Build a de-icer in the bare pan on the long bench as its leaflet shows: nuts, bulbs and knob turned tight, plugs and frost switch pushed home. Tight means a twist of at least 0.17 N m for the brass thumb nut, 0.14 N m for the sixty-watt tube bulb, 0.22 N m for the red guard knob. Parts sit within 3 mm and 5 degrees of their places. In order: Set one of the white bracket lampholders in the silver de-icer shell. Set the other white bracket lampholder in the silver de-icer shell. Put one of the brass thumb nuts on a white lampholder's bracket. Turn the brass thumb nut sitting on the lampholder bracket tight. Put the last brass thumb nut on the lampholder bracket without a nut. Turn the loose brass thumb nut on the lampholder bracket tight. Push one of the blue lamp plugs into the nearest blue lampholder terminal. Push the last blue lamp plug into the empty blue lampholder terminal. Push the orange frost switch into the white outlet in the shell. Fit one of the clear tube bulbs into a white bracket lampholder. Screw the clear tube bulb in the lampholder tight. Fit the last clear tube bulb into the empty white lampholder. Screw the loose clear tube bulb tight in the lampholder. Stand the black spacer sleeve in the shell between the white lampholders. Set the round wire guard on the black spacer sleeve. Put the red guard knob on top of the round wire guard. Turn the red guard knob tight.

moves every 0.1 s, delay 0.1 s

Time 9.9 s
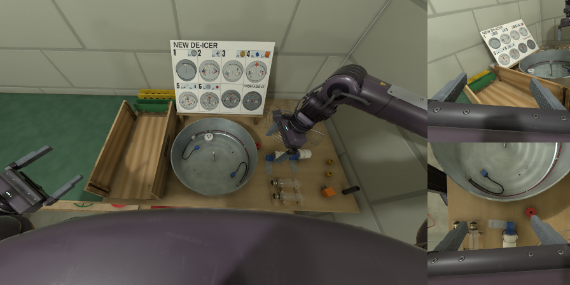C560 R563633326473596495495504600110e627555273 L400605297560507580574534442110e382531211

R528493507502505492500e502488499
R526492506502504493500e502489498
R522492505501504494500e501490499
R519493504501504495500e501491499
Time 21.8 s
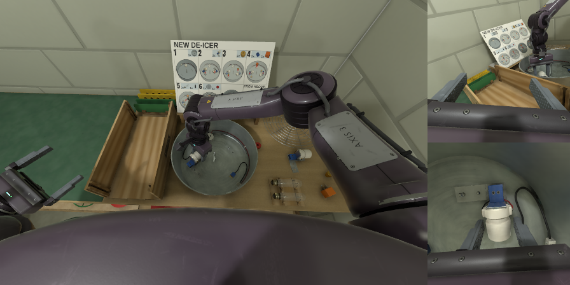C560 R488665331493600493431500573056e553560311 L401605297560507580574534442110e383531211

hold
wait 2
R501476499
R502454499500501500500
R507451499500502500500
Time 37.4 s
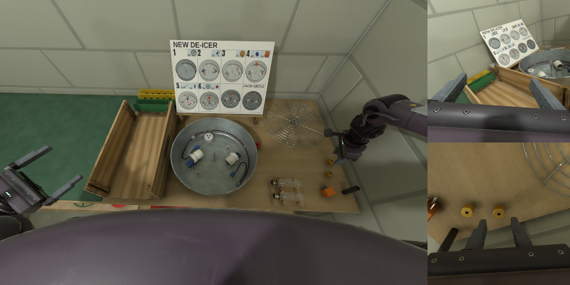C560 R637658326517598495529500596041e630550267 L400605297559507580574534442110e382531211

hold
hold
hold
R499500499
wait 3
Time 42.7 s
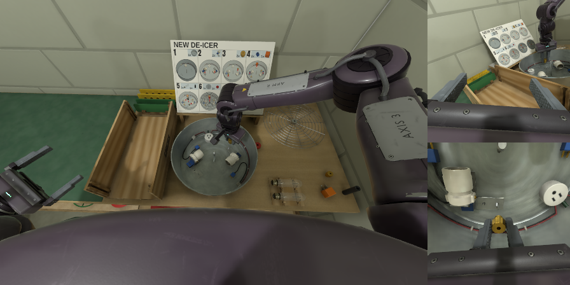C560 R524659346511598514422500563024e573549311 L400605297559507580574534442110e383531211

R501504499
hold
hold
hold
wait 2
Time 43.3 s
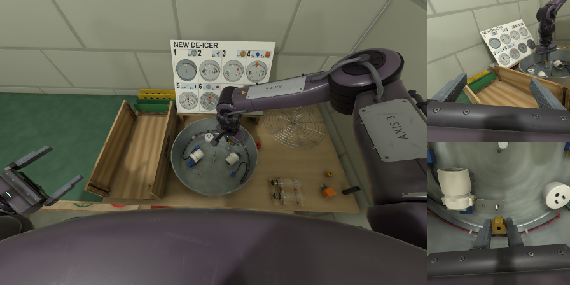C560 R524660346511598514422500563024e573550311 L400605297560507580574534442110e383531211

R502499498
hold
R502499499
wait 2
R497504495
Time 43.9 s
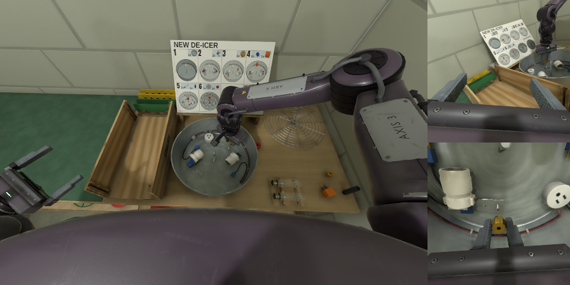C560 R525660346511598514422500563024e573550311 L400605297560507580574534442110e383531211

R494508491
R496506493
R499501497500499500500
hold
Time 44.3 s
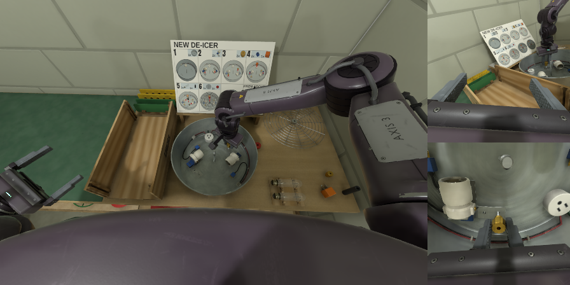C560 R523663344511598514422500563024e572551311 L400605297560507580574534442110e383531211

hold
R501501499
R501503499
R501504499
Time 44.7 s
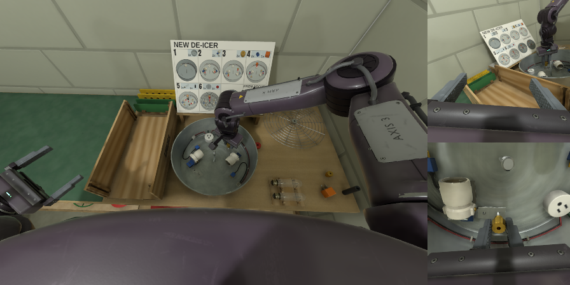C560 R523663344511598514422500562024e571552311 L400605297560507580574534442110e383531211

R501504499
hold
hold
hold
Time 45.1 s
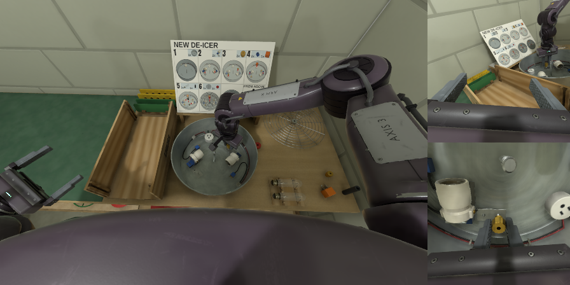C560 R523665344511598514422500562024e571553312 L400605297559507580574534442110e383531211

R501503499
R501506499500500500513
R501504499
hold
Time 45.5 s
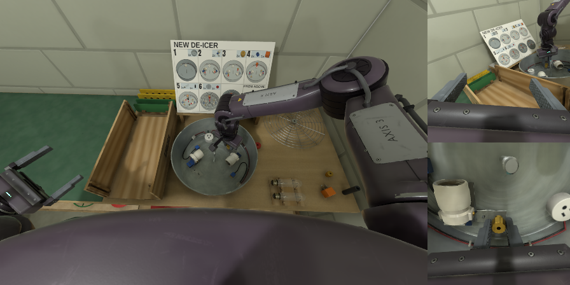C560 R523667344511598514422500562024e570554312 L400605297560507580574534442110e383531211

hold
hold
hold
hold
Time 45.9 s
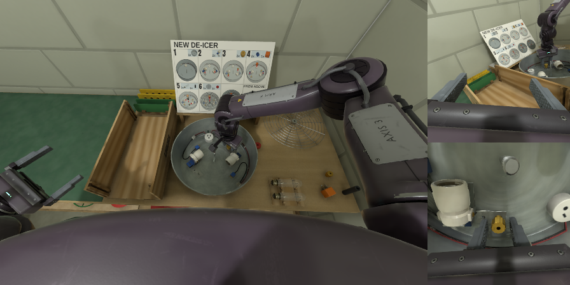C560 R523667344511598514422500562037e570554311 L400605297560507580574534442110e383531211

hold
R501500498495500505500
R501500498490500509500
R501499498491500508500
R501499498494500505500
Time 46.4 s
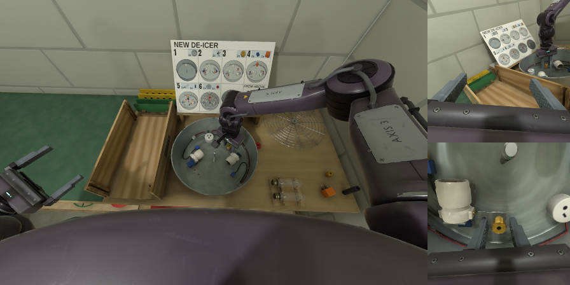C560 R523667344502600503422499562037e575554311 L401605297560507580574534442110e383531211

hold
R500500499499500501500
hold
hold
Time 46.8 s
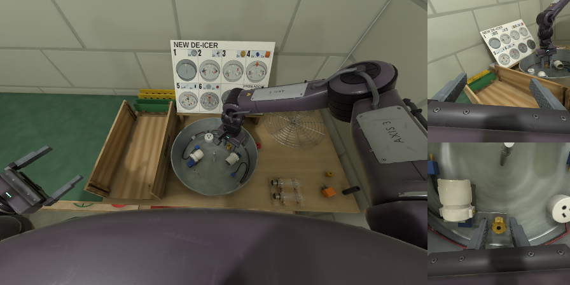C560 R523667344500600500422500562037e575555311 L400605297560507580574534442110e383531211

hold
hold
hold
R502500498
hold
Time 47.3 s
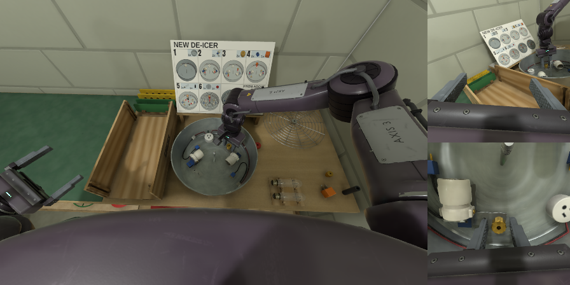C560 R523667344500600500422499562037e575555311 L400605297560507580574534442110e383531211

hold
hold
hold
R501500499500500500482
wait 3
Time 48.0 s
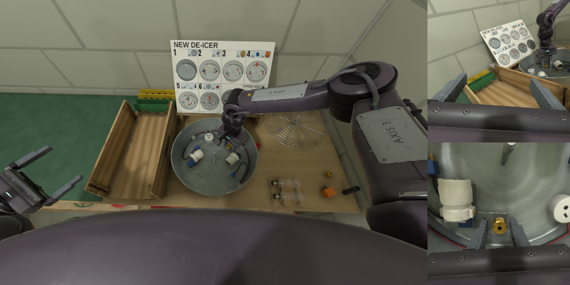C560 R523667344500600500422499562025e575555311 L400605297560507580574534442110e383531211

hold
hold
R501499499500504500493
R501499499500523500504
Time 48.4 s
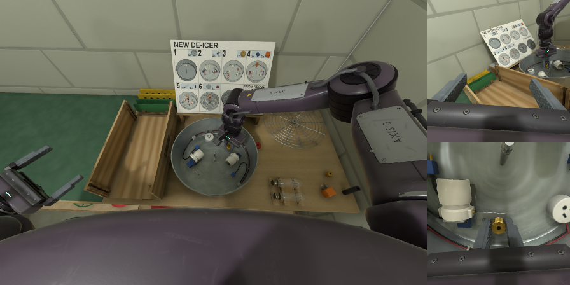C560 R523667344500600500423500564024e575555311 L401605297560507580574534442110e383531211

R501499499500543500500
R501499499500551500500
R501499499500552500500
R501499499500552500500
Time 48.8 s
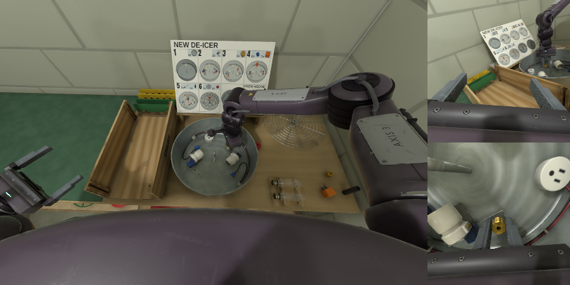C560 R523667343500600500485500599024e578561309 L400605297560507580574534442110e383531211

R501500499500552500500
R501500499500552501500
R501500499500552501500
R501500499500552500500
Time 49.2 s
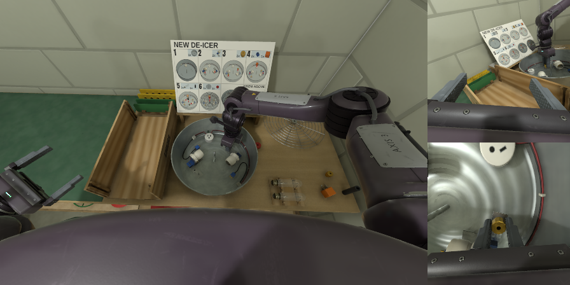C560 R523667344500600500561500579024e581568308 L400605297560507580574534442110e383531211

R501500499500552500500
R501500499500553500500
R502500500500553500500
R502500500500552500500e499506498
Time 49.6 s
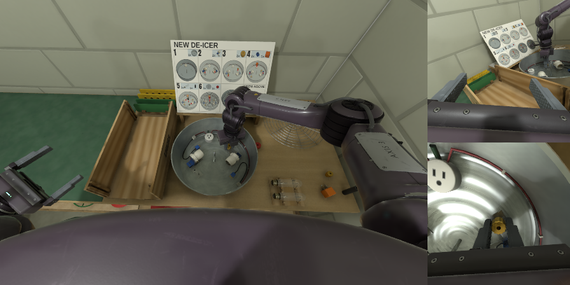C560 R523667344500600500599500510024e581574306 L400605297560507580574534442110e383531211

R502500500500552500500e498501500
R502500500500552500500e498498501
R502500500500553500500
R502500500500553500500e498500500
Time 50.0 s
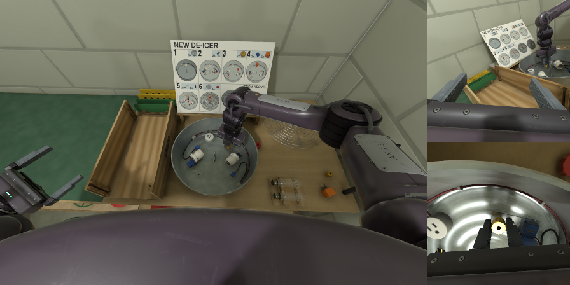C560 R523667344500600500576500435024e582575305 L401605297560507580574534442110e383531211

R502500499500552500500e497497502
R502500499500552500500e497498502
R502500499500553500500e499501500
R502500499500553500500e499500500
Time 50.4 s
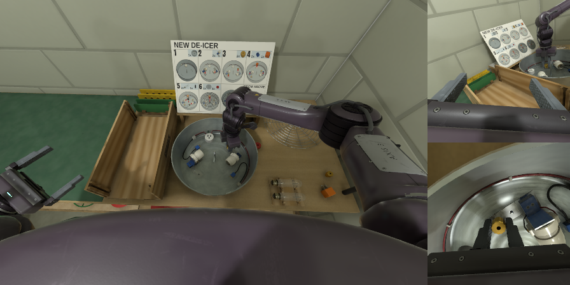C560 R523667344500600500505500400024e582574305 L401605297560507580574534442110e383531211

R502500499500552500500e498498501
R502500499500552500500e498500501
R502500499500552500500e498502500
R502500499500552500500e498501500
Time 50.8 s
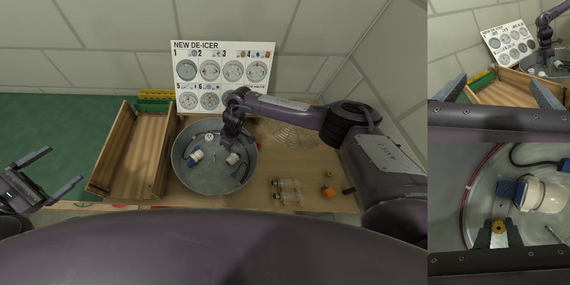C560 R523667344500600500431500427024e582574305 L401605297560507580574534442110e383531211

R502500499500553500500e498501500
R502500499500553500500e498501500
R502500499500549500500
R502500498500530500500
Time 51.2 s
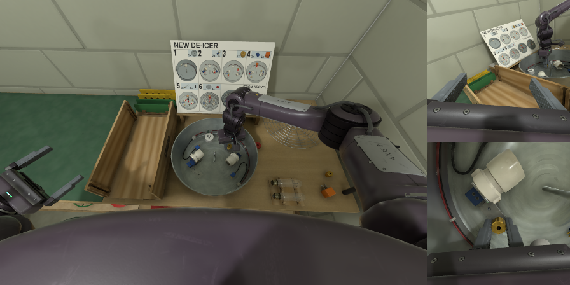C560 R523668344500600500400500498024e581576305 L401605297560507580574534442110e383531211

hold
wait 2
R502500498500500500510
hold
hold
